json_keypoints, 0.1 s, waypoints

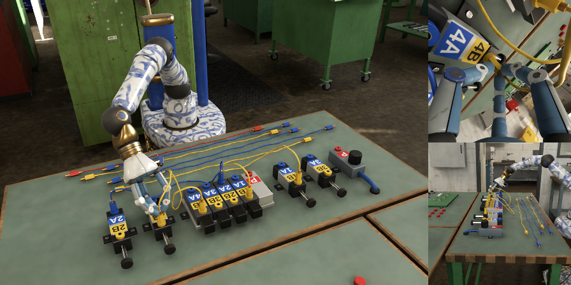R 702 -260 87, 64 18 -75, 73 17 66, 10, tips 0 -17 146, 10 5 145, -9 5 145. Base. Camera 1383 -368 701, -79 31 -53, 39 92 -3
{"arm": {"points": [625.2, -280.8, 176.2, 691.2, -262.3, 76.6, 713.1, -257.1, 96.6], "thumb": [0.0, -17.3, 146.3], "index": [9.7, 5.0, 145.1], "middle": [-9.4, 5.3, 145.2]}, "base": [0.0, 0.0, 0.000]}

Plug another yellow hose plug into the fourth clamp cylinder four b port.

{"arm": {"points": [626.2, -279.8, 177.6, 695.9, -260.5, 81.3, 710.4, -257.1, 94.6], "index": [3.7, 4.0, 142.1], "middle": [-1.5, 3.4, 141.4]}, "base": [0.0, -0.1, 0.000]}
